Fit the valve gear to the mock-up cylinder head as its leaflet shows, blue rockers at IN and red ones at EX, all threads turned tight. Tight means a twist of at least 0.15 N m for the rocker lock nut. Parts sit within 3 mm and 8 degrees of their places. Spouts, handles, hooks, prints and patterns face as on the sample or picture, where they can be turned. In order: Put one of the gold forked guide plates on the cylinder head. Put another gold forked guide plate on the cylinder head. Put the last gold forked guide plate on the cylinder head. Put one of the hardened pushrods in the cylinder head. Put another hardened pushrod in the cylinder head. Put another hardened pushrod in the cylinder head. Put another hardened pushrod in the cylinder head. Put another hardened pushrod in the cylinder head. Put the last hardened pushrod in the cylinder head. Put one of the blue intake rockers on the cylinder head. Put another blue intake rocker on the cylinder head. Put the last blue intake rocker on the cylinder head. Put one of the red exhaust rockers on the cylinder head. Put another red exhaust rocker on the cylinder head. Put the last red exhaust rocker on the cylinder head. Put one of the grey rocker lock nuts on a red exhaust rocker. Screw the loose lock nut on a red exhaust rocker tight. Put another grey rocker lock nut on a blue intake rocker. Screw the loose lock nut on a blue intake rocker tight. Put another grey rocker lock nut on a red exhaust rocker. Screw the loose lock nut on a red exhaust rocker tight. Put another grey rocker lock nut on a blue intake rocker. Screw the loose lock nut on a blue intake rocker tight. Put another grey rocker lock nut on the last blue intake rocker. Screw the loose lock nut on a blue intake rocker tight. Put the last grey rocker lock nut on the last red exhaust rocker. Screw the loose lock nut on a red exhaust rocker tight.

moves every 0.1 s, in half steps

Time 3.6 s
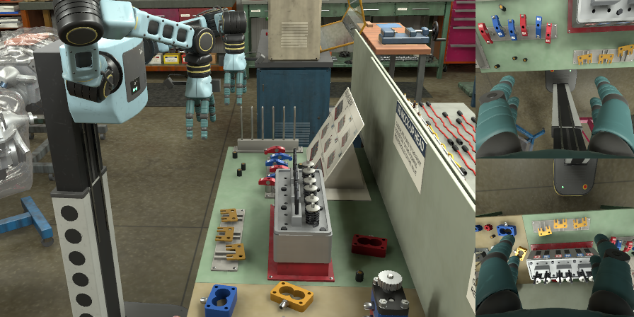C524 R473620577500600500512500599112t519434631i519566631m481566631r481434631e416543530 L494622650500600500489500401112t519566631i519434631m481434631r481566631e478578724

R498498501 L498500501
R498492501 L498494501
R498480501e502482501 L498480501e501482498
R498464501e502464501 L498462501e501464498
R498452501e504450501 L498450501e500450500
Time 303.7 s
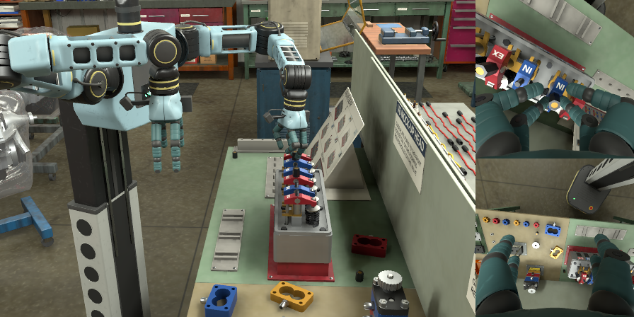C524 R461610508500600500496500600112t519434631i519566631m481566631r481434631e388555486 L532651601492600497459499591026t519521609i519479609m481486632r481514633e520583676

hold
hold
Lm500492500r500507500
Lm500489500r500511500
hold
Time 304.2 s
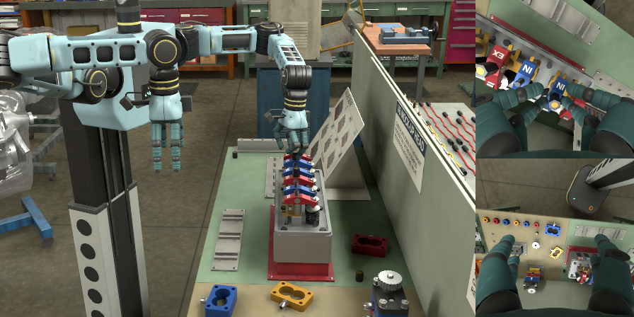C524 R461610508500600500496500600112t519434631i519566631m481566631r481434631e388555486 L533651601491600497459500591026t519521609i519479609m481479632r481520633e520583676

Lm500495500r500506500
Lm500501499r500499499
Lm500504499r500497499
Lr500497499
L498498501r500498499
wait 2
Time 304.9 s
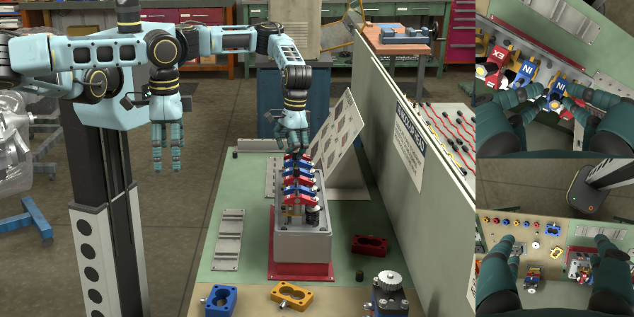C524 R461610508500600500496500600112t519434631i519566631m481566631r481434631e388555486 L533651601491600497459500591026t519521609i519479609m481480631r481520631e520583676

L501498498501464498500
L504496493501424498500
L509496490500384500500
L513498489500360500500
L519498491498346499500
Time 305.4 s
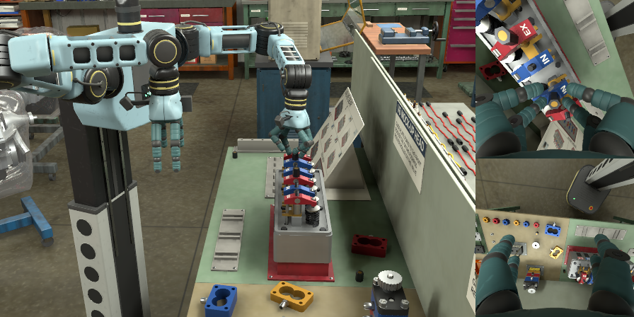C524 R461610508500600500496500600112t519434631i519566631m481566631r481434631e388555486 L534651599495600493414499551026t519521609i519479609m481480631r481520631e520584677

L521500493499340498500e501498498
L523498500499338498500e500496500
L522500504500338500500e501496496
L520498510500338500500e501500498
L518500516500338500500e501500496
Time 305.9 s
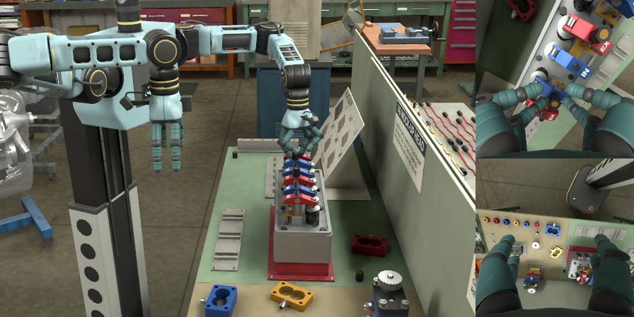C524 R461610508500600500496500600112t519434631i519566631m481566631r481434631e388555486 L539651599504600493416500446026t519521609i519479609m481480631r481520631e520583677

L515500519501338498500e501500496
L510498522501338498500e501500496
L505498524501338498500e501502496
L499498525501338498500e501504496
L495498526501338498500e501504496
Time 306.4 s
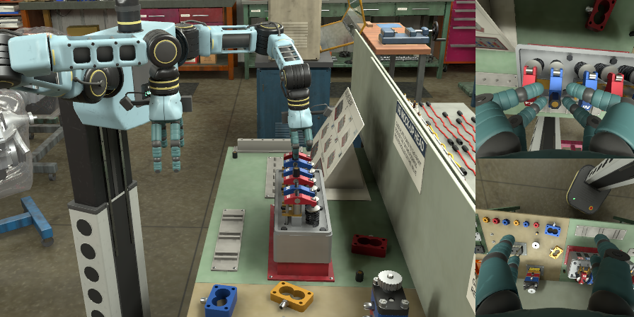C524 R461610508500600500496500600112t519434631i519566631m481566631r481434631e388555486 L541651603508600501511500401026t519521609i519479609m481480631r481520631e520584677

L489498524501338498500e501504496
L486500521500338500500e501506496
L482500518500340500500e501506496
L481500515500350500500e501504496
L481500509500368500500
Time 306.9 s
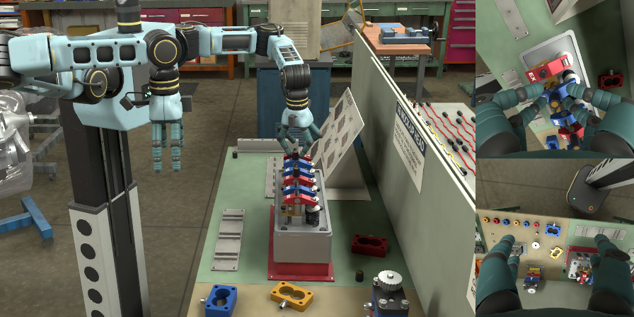C524 R461610508500600500496500600112t519434631i519566631m481566631r481434631e388555486 L538651607503600508593500463026t519521609i519479609m481480631r481520631e520585677

L486500506500408500500
hold
hold
L498498501
hold
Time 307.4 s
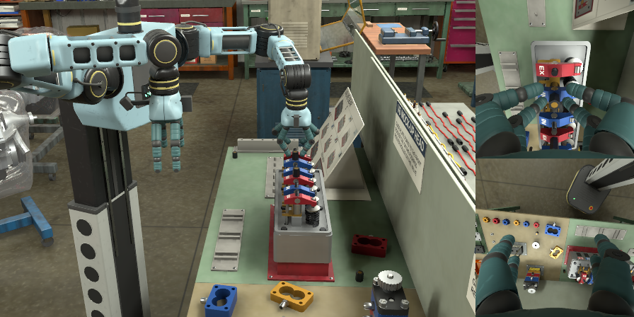C524 R461610508500600500496500600112t519434631i519566631m481566631r481434631e388555486 L537651607501600508600500493026t519521609i519479609m481480631r481520631e520585677

hold
Lm500509500r500491500
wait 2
Lm500506499r500494499
Lm500510498r500490498
Lm500513496r500487497
Lm500515495r500486496
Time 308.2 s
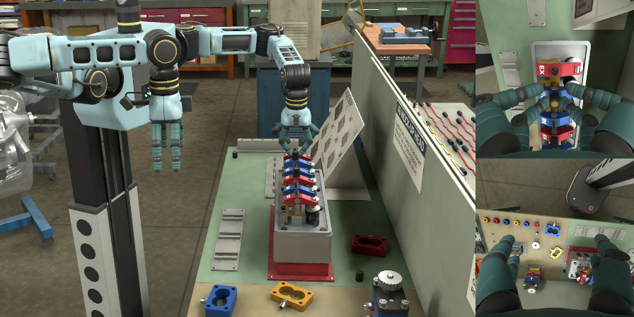C524 R461610508500600500496500600112t519434631i519566631m481566631r481434631e388555486 L537650607501600508600500493026t519521609i519479609m481486632r481514633e520585677

Lm500517493r500484494
Lm500518492r500482492
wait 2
L504500501500536500500
L509502498500576500500
L514502496500616500500
L517502490500640500500
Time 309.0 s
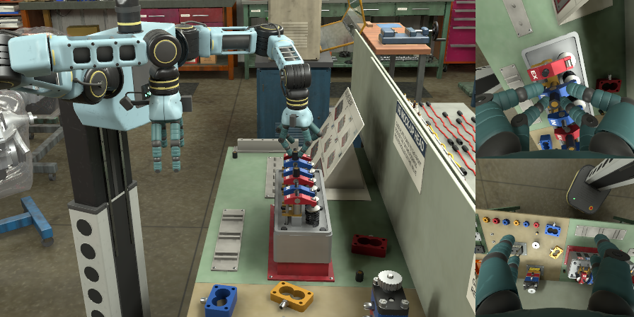C524 R461610508500600500496500600112t519434631i519566631m481566631r481434631e388555486 L539651607504600507589500454026t519521609i519479609m481486632r481514632e520585677

L517500486501654498500
L514500481501660498500e501494496
L508500479501662498500e502492494
L502500478500662500500e501492496
L497502476500662500500e502494499
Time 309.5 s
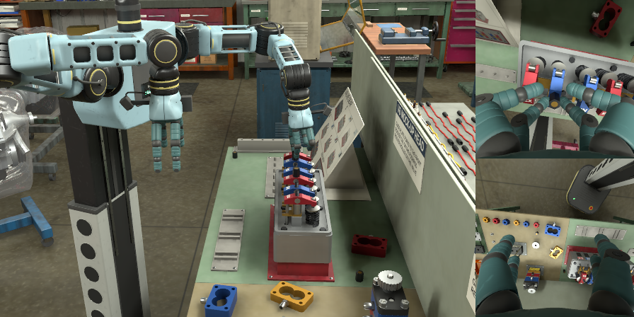C524 R461610508500600500496500600112t519434631i519566631m481566631r481434631e388554486 L541651603508600500500500400026t519521609i519479609m481486632r481514632e520584676

L492500477498662499500e500496500
L487500480498664499500
L482500482498662499500m500505498r500497498
L479500488498662499500m500508497r500495498
L476500491498662499500m500511495r500492496
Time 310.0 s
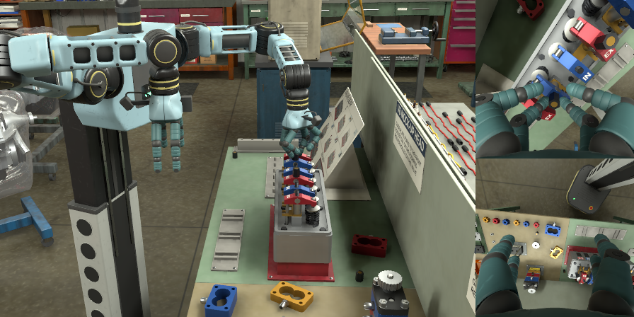C524 R461610508500600500496500600112t519434631i519566631m481566631r481434631e388555486 L539651598504600492410500456026t519521609i519479609m481485632r481514632e520583676

L474500497500662500500m500515494r500490496
L473500500500662500500m500517493r500487494e501500496
L473500507500662500500m500518493r500484494e502498494
L476500512499660502500e501498496
L479500515499650502500e501500496
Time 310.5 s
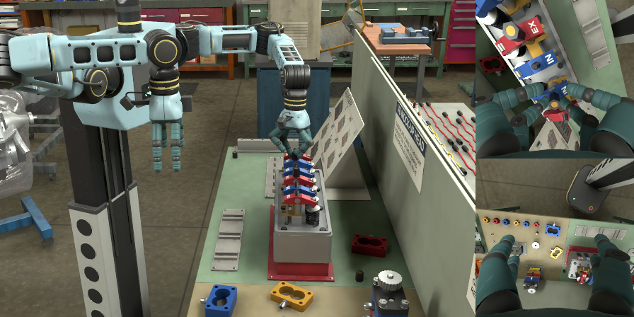C524 R461610508500600500496500600112t519434631i519566631m481566631r481434631e388555486 L534651599495600493420500560026t519521609i519479609m481486632r481514632e520583677

L483500516499632502500e501500496
L488500513500592500500e501500498
L493500508m500504499r500496499e501500496
Lm500508498r500493498e501502496
Lm500511496r500490497
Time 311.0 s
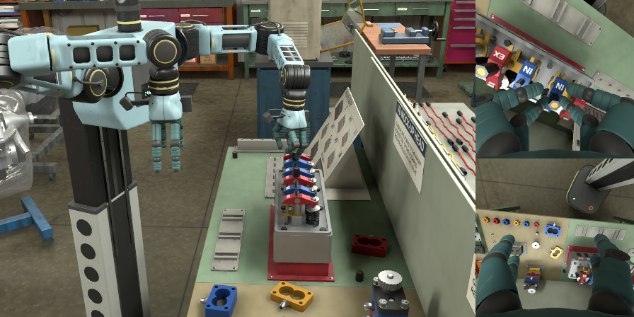C524 R461610508500600500496500600112t519434631i519566631m481566631r481434631e388555486 L532651601492600497459500591026t519521609i519479609m481484633r481514632e520583677

Lm500516494r500487495
Lm500518493r500485494
Lm500508496r500498497
Lm500505497r500502498
Lm500502497r500505498
Lm500499498r500507499
Lm500497500r500507501
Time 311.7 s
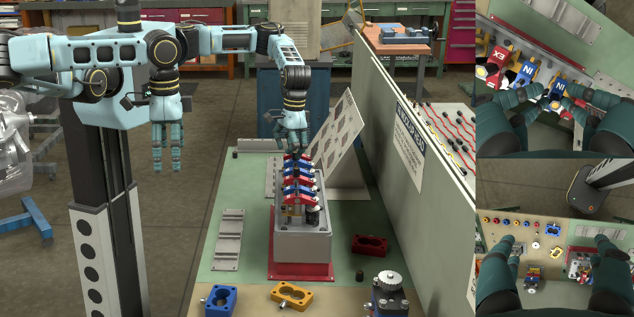C524 R461610508500600500496500600112t519434631i519566631m481566631r481434631e388555486 L532651601492600497459500591026t519521609i519479609m481484631r481519630e520584676

Lm500495502r500502502
Lm500494503r500498502
Lm500497502
Lm500500499r500498500
Lr500499499
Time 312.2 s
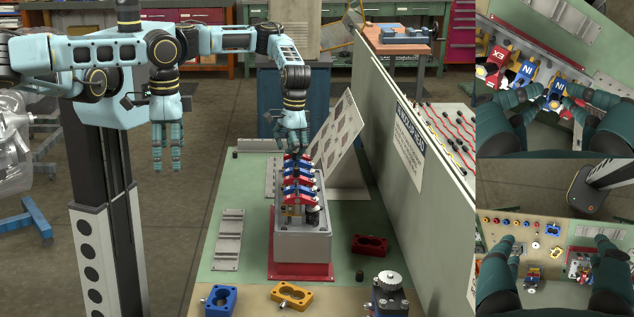C524 R461610508500600500496500600112t519434631i519566631m481566631r481434631e388555486 L532651601492600497459500591026t519521609i519479609m481480632r481519632e520584676

hold
hold
L497486503
L496474505
L493460517500492500500
L488456536500480500500
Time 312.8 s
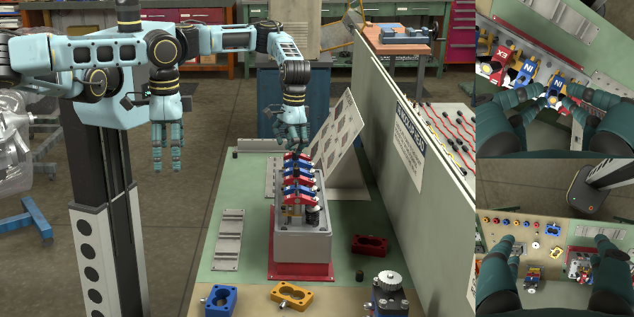C524 R461610508500600500496500600112t519434631i519566631m481566631r481434631e388555486 L532647602492600496457500590026t519521609i519479609m481480631r481519631e520582678

L478468569500450500500
L469488599500422500500
L462512624499400502500
L459532636499390502500
L455546641499388502500
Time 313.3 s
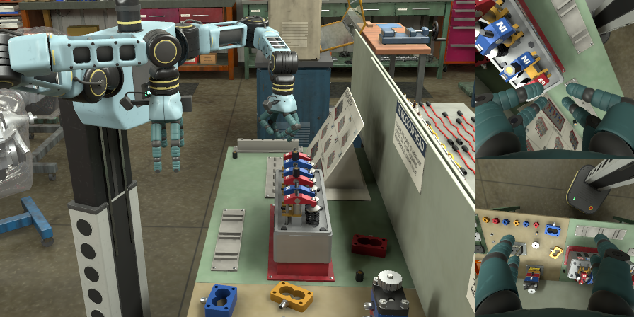C524 R461610508500600500496500600112t519434631i519566631m481566631r481434631e388555486 L526647622496600492415501553026t519521609i519479609m481480631r481519631e509582697

L454554643502388501500
L453558642502388501500
L453558640502388501500e354500587
L453560640502388501500e353496570
L453560640499388502500e351492555
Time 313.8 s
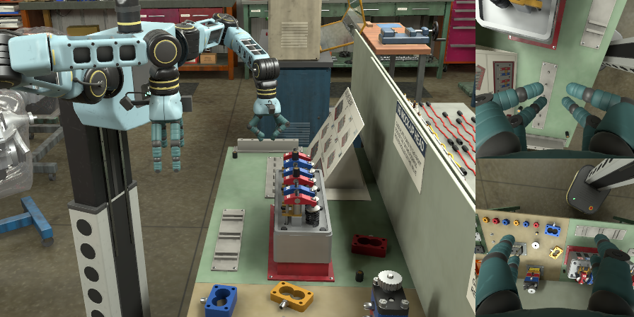C524 R461610508500600500496500600112t519434631i519566631m481566631r481434631e388555486 L518659651502600491402500479026t519521609i519479609m481480631r481519631e482583718

L453560640499386502500e355486541
L453560640500386500500e359484526
L453560640502388501500e373480513
L453560640502388501500e384482504
L453560640502388501500e399490496
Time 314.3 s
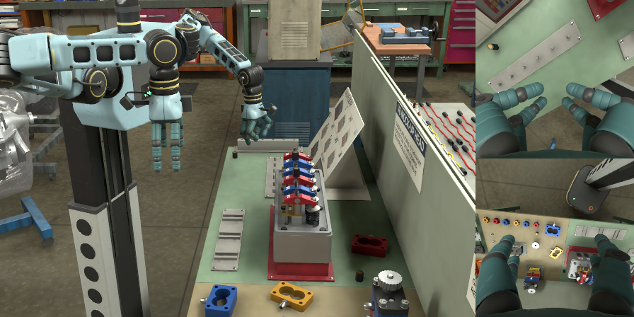C524 R461610508500600500496500600112t519434631i519566631m481566631r481434631e388555486 L509671679507600494446499416026t519521609i519479609m481480631r481519631e455580723

L455560641502388501500e410494493
L455560641502388501500e422504490
L455560641502388501500e445500490
L456560639502388501500e462498493
L456560639502388501500e490492497
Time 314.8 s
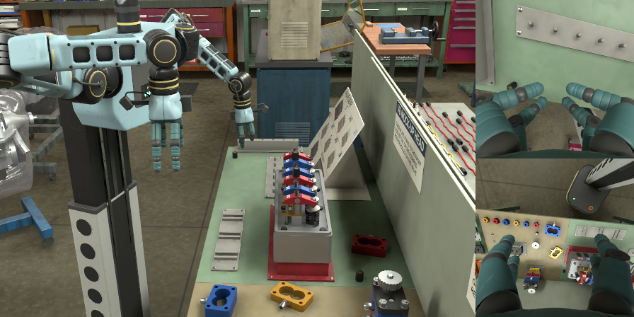C524 R461610508500600500496500600112t519434631i519566631m481566631r481434631e388555486 L501683707508600501520499402026t519521609i519479609m481480631r481519631e441579722

L457558640502388501500e500498500
L459556636502390501500e499514502
L462550622504402501500e497524497
L468542603504418499500
L476532574502442499500
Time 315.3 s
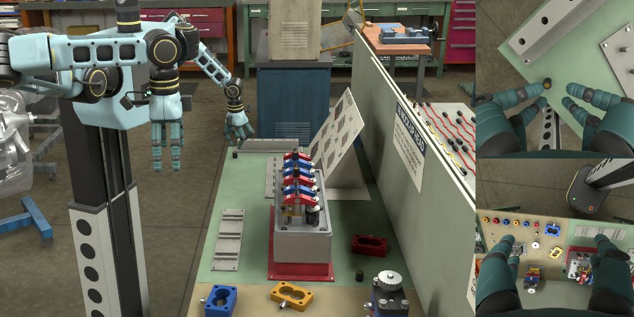C524 R461610508500600500496500600112t519434631i519566631m481566631r481434631e388555486 L493694732505600506578500437026t519521609i519479609m481480631r481519631e440582722

L486520548502462499500
L493510525
hold
hold
hold
hold
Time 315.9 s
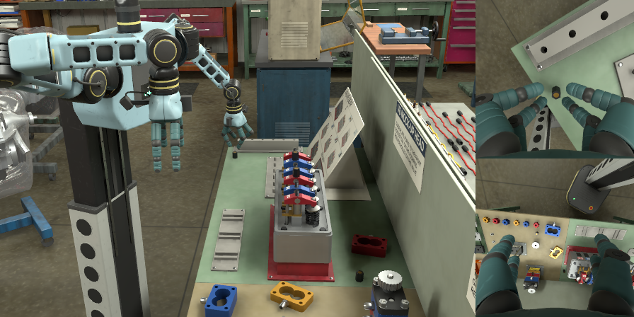C524 R461610508500600500496500600112t519434631i519566631m481566631r481434631e388555486 L492696736505600508585500447026t519521609i519479609m481480631r481519631e440584722

hold
hold
L501498498
hold
hold
L499500498
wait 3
L501506498
L501516496499502502500
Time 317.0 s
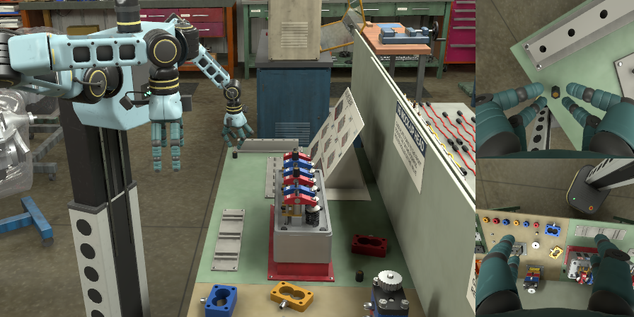C524 R461610508500600500496500600112t519434631i519566631m481566631r481434631e388555486 L492696736505600508585500447026t519521609i519479609m481480631r481519631e440584722

L501534496
L501546496e524528503
L501544498500502500500
L501534498
L500520500
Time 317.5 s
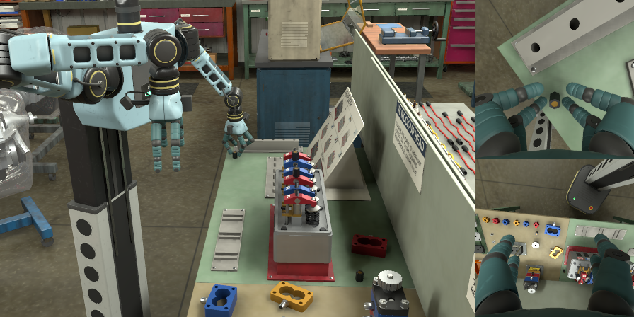C524 R461610508500600500496500600112t519434631i519566631m481566631r481434631e388555486 L493704735504600507584500446026t519521609i519479609m481480631r481519631e445588722

hold
L498502499
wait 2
Lm500508500r500493500
hold
Lm500506500
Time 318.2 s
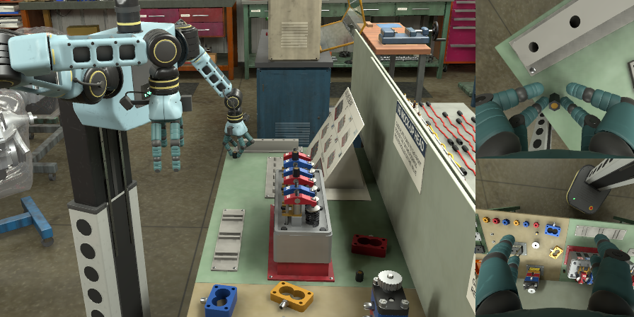C524 R461610508500600500496500600112t519434631i519566631m481566631r481434631e388555486 L493705735504600507584500446026t519521609i519479609m481484632r481515632e445589722

Lm500504499r500496499
Lm500507498r500494498
Lm500509497r500491497
Lm500511496r500489496
Lm500513496r500487496
Lm500514495r500486495
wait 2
L500486500
L501470496500498500500
L505446483500494500500
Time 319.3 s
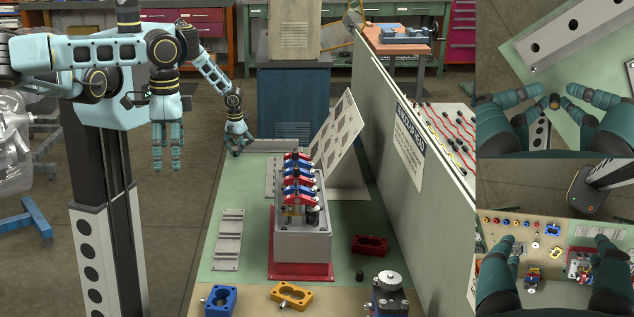C524 R461610508500600500496500600112t519434631i519566631m481566631r481434631e388555486 L493702735504600507584500446026t519521609i519479609m481486632r481514632e445588722

L512428460500488500500e464462496
L524418424500470500500e468472495
L537416388500450500500e478486496
L549418358500436500500e498500499
L554422343500428500500e516518503
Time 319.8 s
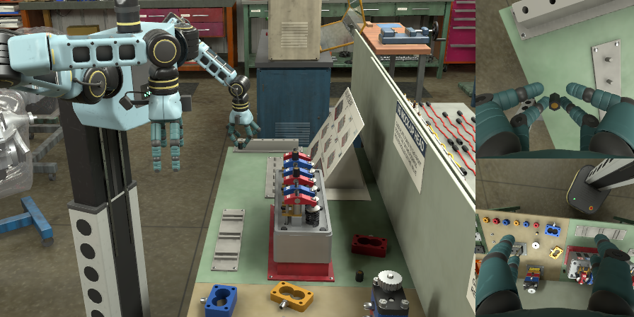C524 R461610508500600500496500600112t519434631i519566631m481566631r481434631e388555486 L499687717502600508596500471026t519521609i519479609m481486632r481514632e440583722

L558424336500428500500
L559424334500426500500
L557424331500426500500
L557424331501426498500e627512506
L557424331500426500500e651506496
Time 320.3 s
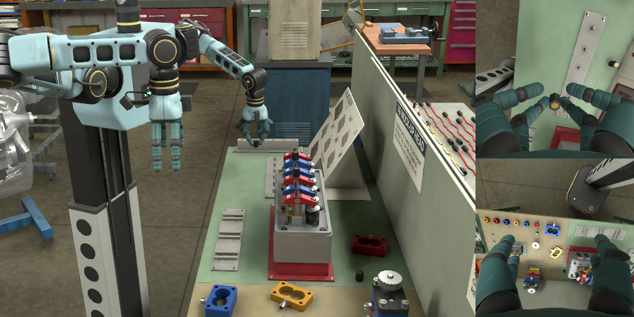C524 R461610508500600500496500600112t519434631i519566631m481566631r481434631e388555486 L510672684498600509598500521026t519521609i519479609m481486632r481514632e453588723

L555424331498426499500
L557424331498426499500
L555424333500426500500
L555422333500426500500
L555422333498426499500
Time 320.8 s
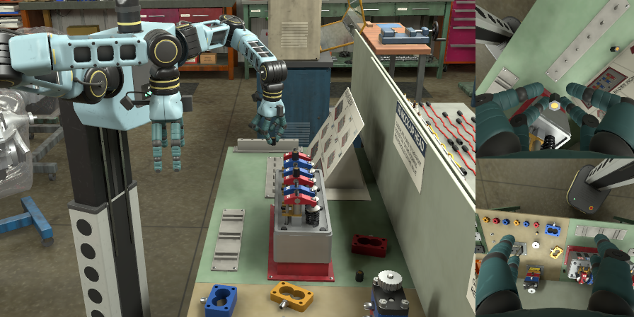C524 R461610508500600500496500600112t519434631i519566631m481566631r481434631e388555486 L522657651495600508576499565026t519521609i519479609m481486632r481514632e488584715

L555424333498426499500
L551428338498428499500e623442377
L545438353498436499500
L538452376498446499500
L527466408498462499500
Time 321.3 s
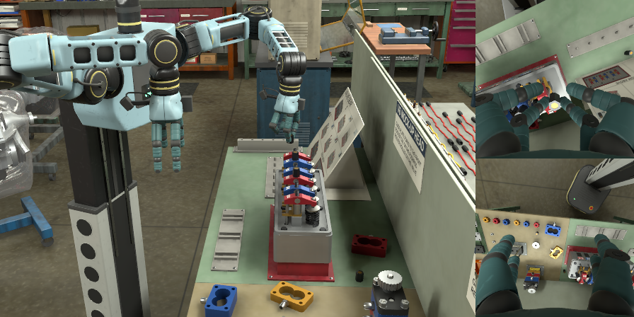C524 R461610508500600500496500600112t519434631i519566631m481566631r481434631e388555486 L531645622492600505540499591026t519521609i519479609m481486632r481514632e512574692

L517480440498476499500
L509490467496486499500
hold
hold
hold
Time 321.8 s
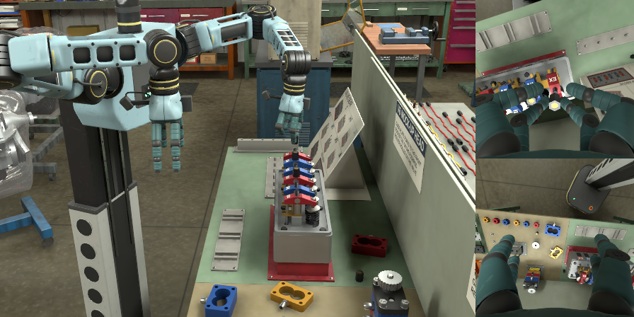C524 R461610508500600500496500600112t519434631i519566631m481566631r481434631e388555486 L533644616492600503533500595026t519521609i519479609m481486632r481514632e516572686

hold
hold
L498498501
L497498503
L496498505
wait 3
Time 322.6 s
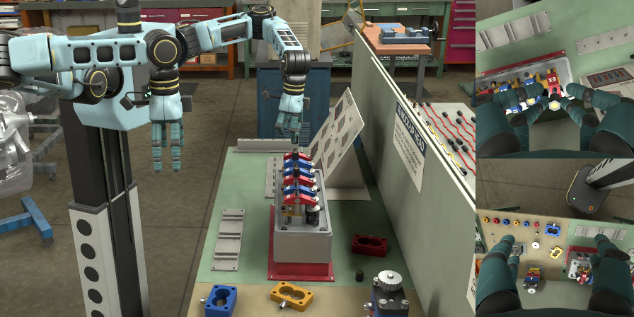C524 R461610508500600500496500600112t519434631i519566631m481566631r481434631e388555486 L533644616492600503533500595026t519521609i519479609m481486632r481514632e515572686

hold
L498504501
L499510502
L499520502
L499526502
L498528501
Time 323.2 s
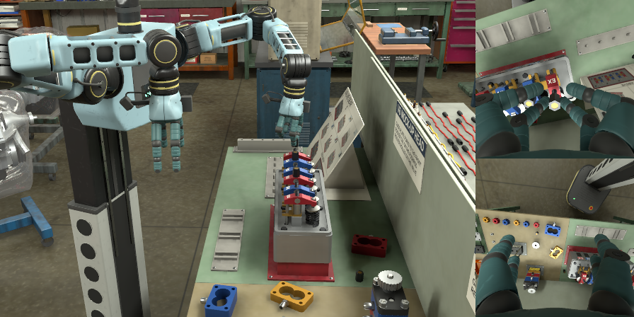C524 R461610508500600500496500600112t519434631i519566631m481566631r481434631e388555486 L533647616492600503533500595026t519521609i519479609m481486632r481514632e516573686

L498528499
L498522499
L499518502
hold
hold
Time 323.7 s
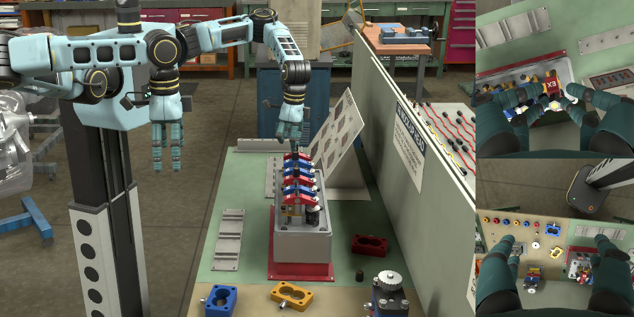C524 R461610508500600500496500600112t519434631i519566631m481566631r481434631e388555486 L533651616492600503533500595026t519521609i519479609m481486632r481514632e516575685

L498502501
hold
hold
L500502506500530500500
L503502511500566500500
L506502514500606500500e501494496
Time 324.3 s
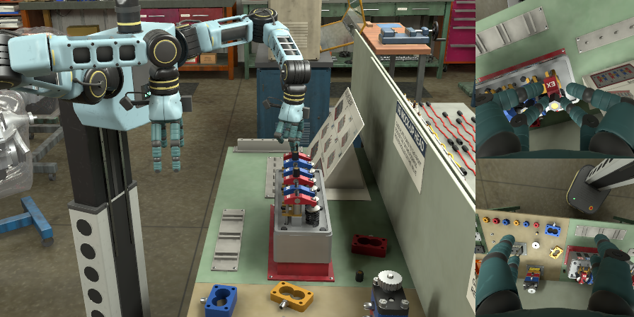C524 R461610508500600500496500600112t519434631i519566631m481566631r481434631e388555486 L533651617493600503544500590026t519521609i519479609m481486632r481514632e516575685

L512502516500636500500
L515502515502652501500
L518502511502660501500
L521502506502662499500e502496494
L521502500500664500500m500503499r500497499e501494498
